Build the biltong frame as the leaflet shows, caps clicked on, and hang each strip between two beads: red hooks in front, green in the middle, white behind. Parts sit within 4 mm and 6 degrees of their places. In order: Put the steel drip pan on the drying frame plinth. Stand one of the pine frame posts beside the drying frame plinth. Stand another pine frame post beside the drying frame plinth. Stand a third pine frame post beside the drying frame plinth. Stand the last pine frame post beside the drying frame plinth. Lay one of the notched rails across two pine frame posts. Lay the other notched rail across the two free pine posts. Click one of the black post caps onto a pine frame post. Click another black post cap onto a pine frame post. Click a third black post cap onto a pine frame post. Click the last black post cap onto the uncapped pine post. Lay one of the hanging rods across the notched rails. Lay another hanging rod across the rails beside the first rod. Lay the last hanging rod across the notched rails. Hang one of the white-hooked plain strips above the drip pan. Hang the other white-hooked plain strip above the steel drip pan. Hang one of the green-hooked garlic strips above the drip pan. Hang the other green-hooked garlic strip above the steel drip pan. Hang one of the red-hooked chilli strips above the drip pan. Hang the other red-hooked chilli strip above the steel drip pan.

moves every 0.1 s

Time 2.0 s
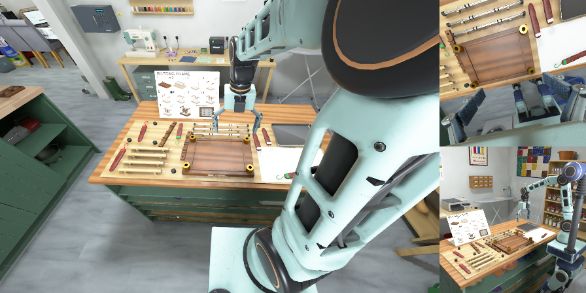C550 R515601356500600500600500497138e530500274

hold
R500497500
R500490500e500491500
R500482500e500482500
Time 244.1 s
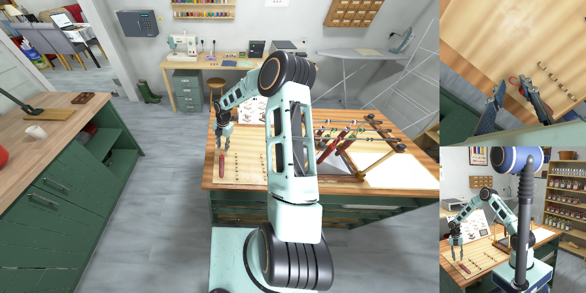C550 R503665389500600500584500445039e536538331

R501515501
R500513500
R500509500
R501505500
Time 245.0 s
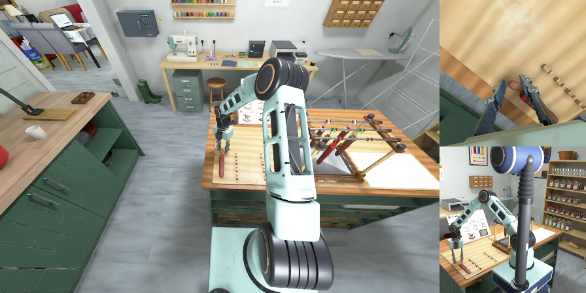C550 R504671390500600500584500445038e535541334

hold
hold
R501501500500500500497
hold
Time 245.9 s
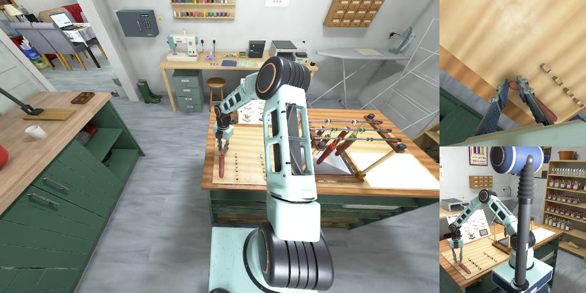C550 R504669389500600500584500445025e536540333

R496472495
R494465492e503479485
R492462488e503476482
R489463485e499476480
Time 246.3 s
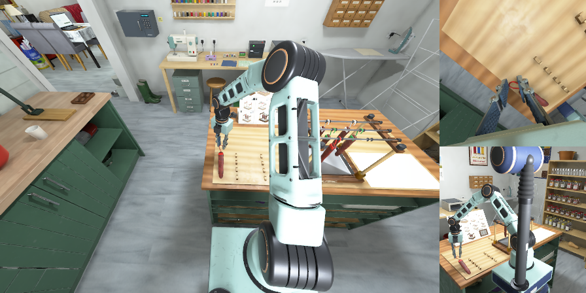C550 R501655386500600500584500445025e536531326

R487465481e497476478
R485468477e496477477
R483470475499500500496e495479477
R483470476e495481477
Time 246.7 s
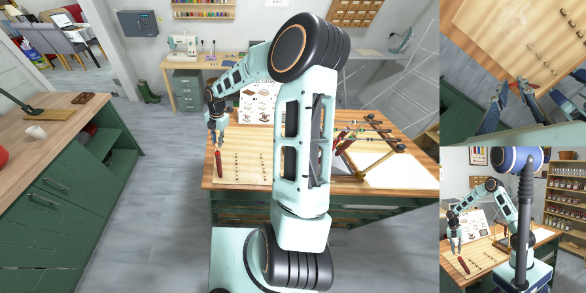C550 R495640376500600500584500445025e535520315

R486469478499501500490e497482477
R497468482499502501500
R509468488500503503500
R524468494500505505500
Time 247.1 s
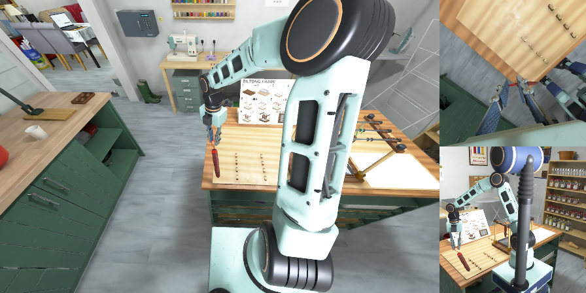C550 R493626368498600501582502443023e536512304

R537467498499506506500
R546468500499507507500
R551470501499507506500
R552470500499507505500
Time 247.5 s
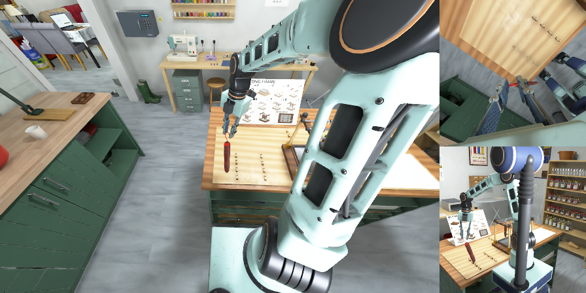C550 R512612368488599501575510435023e543505290

R552470500499508504500
R552470500500509504500
R552470500500509504500
R552470500499508503500
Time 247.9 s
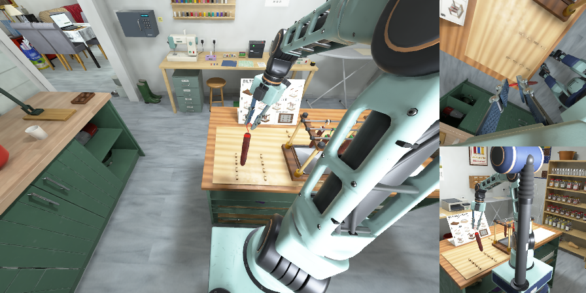C550 R535598368481598504565515426023e546503282

R552470499499509502500
R553470499500510501500
R552471498500510501500
R552471499500510500500e514502499
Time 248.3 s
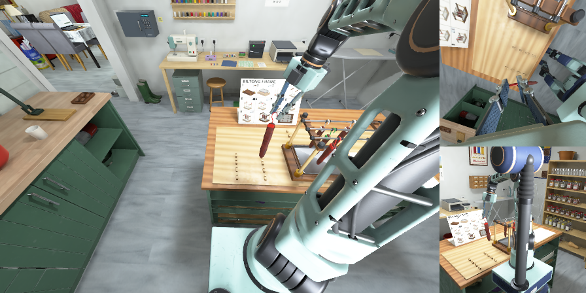C550 R558585368479597506553517417023e550503280

R553472499500511499500
R554472498501512499500
R554473498502512498500
R555474498502512496500
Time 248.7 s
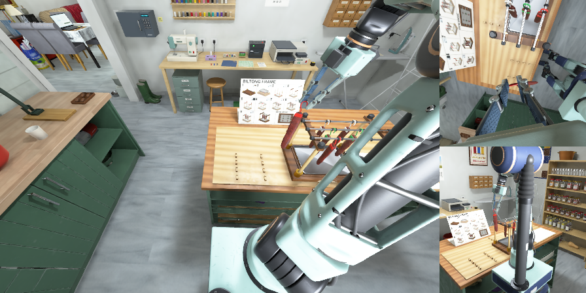C550 R582572367481598511539518409023e556504280

R556475497502513495500
R556477497503513493500
R556479497504514492500
R557481497505514491500
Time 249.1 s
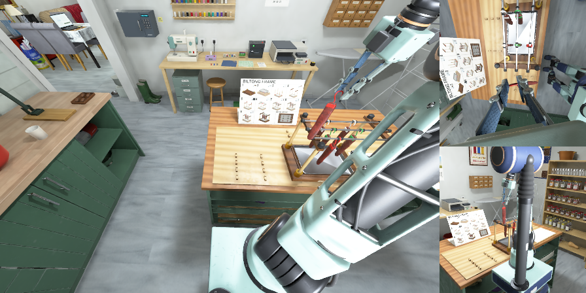C550 R607561366493598518521519404023e562506282

R558485496506514490500
R560489496507514489500
R561491496508514487500
R561496496508513487500e507501494
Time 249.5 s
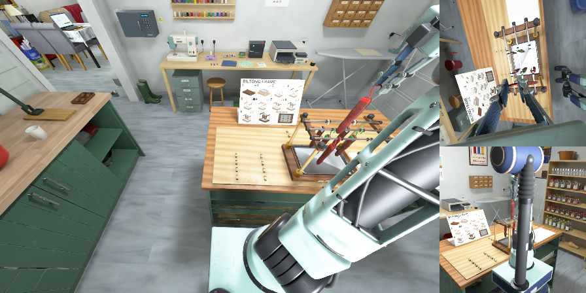C550 R634556364514595528504527404023e566508282

R559501496508512487500e508502494
R553504497508510488500
R544505498507508490500
R530504499505505493500
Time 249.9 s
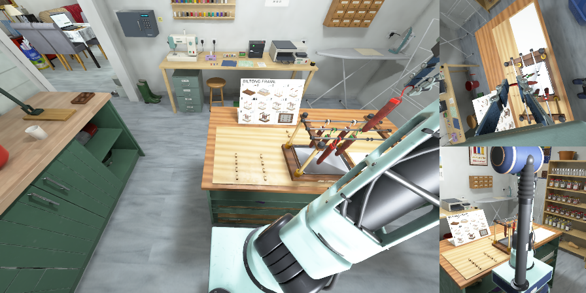C550 R657557363534588534495538408023e569509280

R518503500503502495500
R508502500
hold
hold
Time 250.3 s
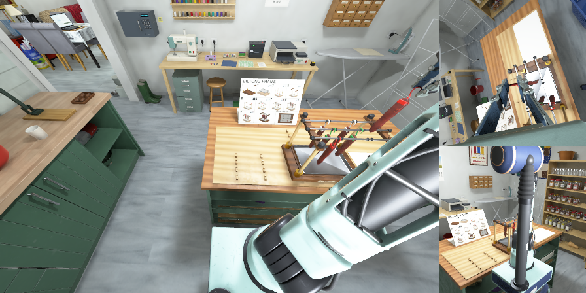C550 R662558363538585536495541409023e570509280

hold
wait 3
R500501500500501499500
R499502500500502497500
R498504501499504494500
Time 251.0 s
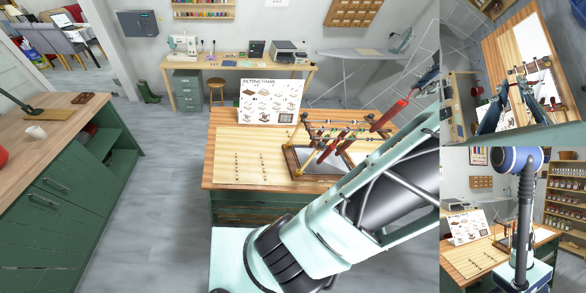C550 R662559363542584535494541409023e568508280

R498506501499505492500
R499514500500504492500
R499521499500504494500
R499528498500503496500
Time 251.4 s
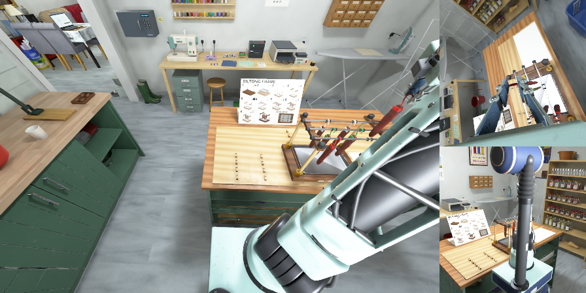C550 R661566363552579532492541409023e562506279

R499533498
R500536497
R500535497
R499536497
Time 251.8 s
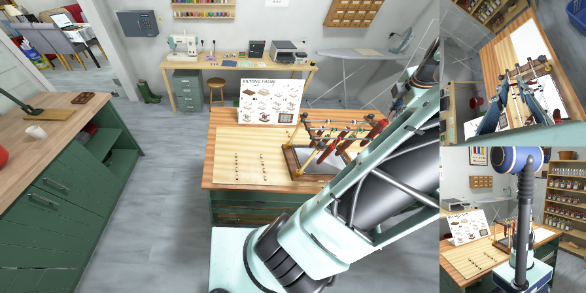C550 R661582362553578532492542409023e562506280

R499535497
R500531497
R500526498
R499518499
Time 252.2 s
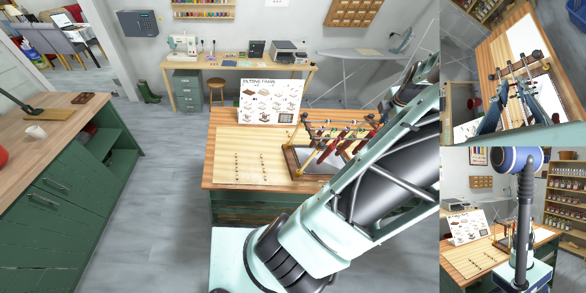C550 R661595361553579532492542409023e564507283

R499511499
R500505499
hold
hold
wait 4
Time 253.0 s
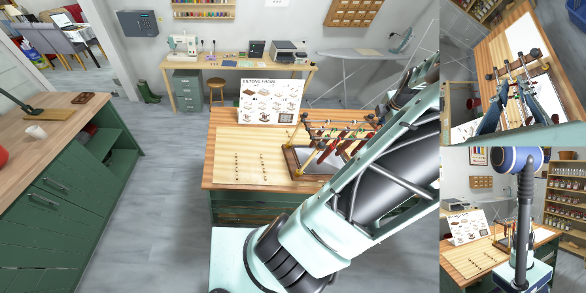C550 R661597360553579531492541409023e565508283

R497501500
R493503499
R490504498
R488505497
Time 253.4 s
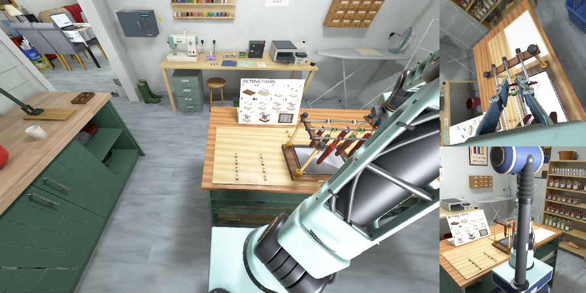C550 R658598360553579532492542409023e563507283

R488505496
R489504495
R492503494
R496503492
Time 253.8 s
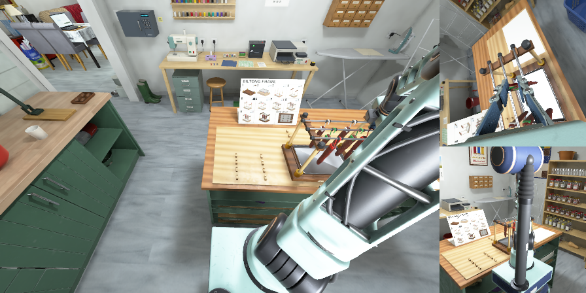C550 R654600357553578532492542409023e560506282

R498504491
R499506491
R500507492
R500508494501500500500
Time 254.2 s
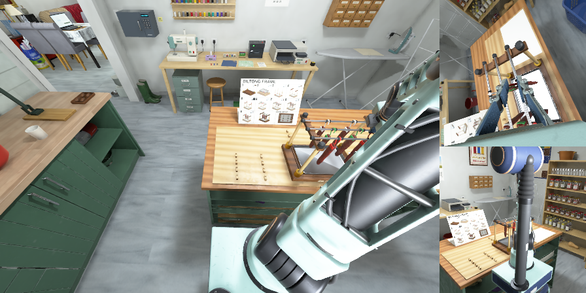C550 R654603354553578532492542409023e559505280

R500510495503500500500
R500511496505500500500
R501510498504500500500
R501508500502500500500
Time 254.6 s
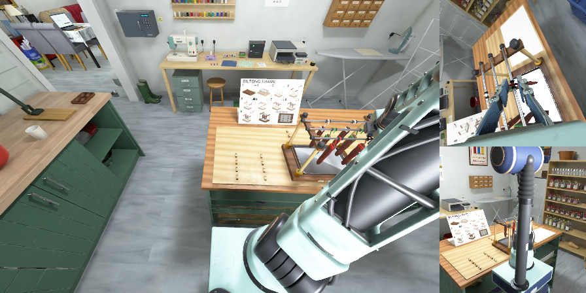C550 R654607353553576536492547412023e560505280

hold
R500501500
R500500499
hold
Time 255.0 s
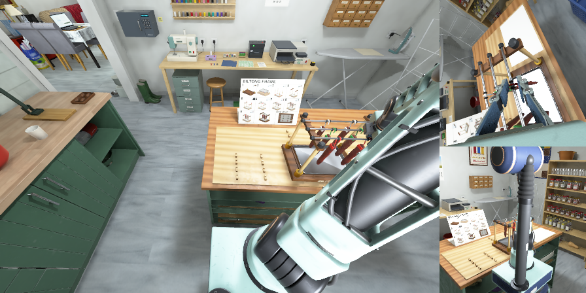C550 R654608352553576536492547412023e561506280

R500500500500500500514
R500500500500500500508
hold
hold
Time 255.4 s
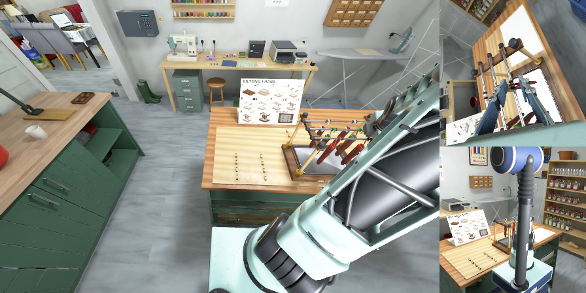C550 R654608353553576536492547412031e561506280

hold
R499496499
R498491499
R497483499
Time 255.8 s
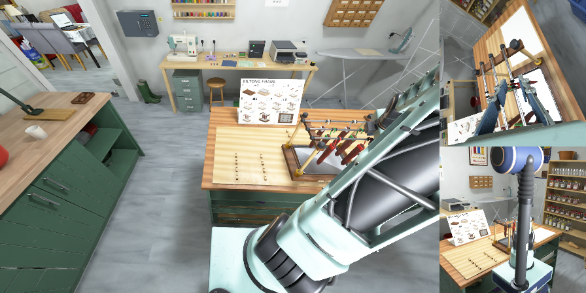C550 R654605352553576536492547412031e560505279

R498475500500500500511
R500466504
R502460507500500500523e495496488
R502462510
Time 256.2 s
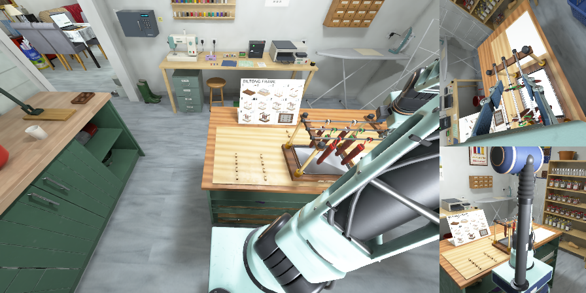C550 R654590354554576536492547412055e557503274

R503466510500500500507
R501476510
R501486506
R501494503
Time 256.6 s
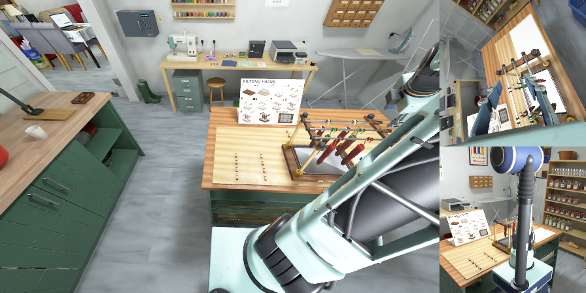C550 R654581357553576536493547412060e556503273

hold
hold
hold
hold
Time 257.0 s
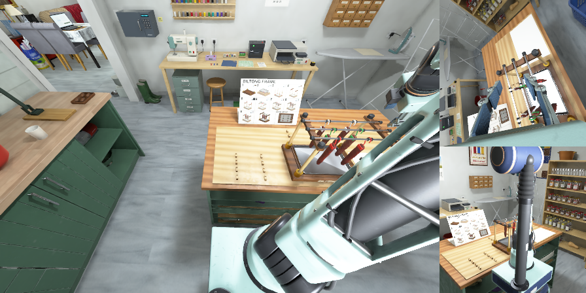C550 R654580358553576536493547412060e556503274

hold
hold
hold
hold
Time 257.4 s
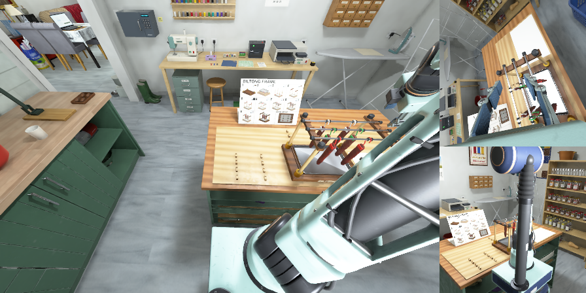C550 R654580358553576536493547412060e556503273

done
